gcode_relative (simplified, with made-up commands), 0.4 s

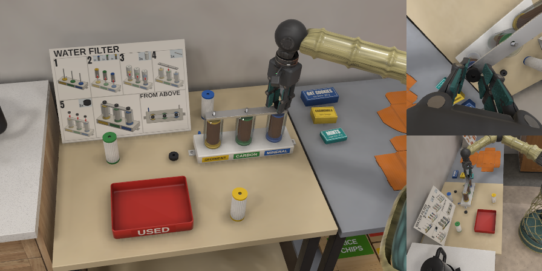R 651 -604 186, 1 2 -100, 99 -11 0, 31. Camera 135 426 1132, 44 -57 -70, -78 -63 2

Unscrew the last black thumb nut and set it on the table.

G91 G1 X0.1 Y0.0 Z0.2 A-0.2 B-0.5 C42.4 S16.6
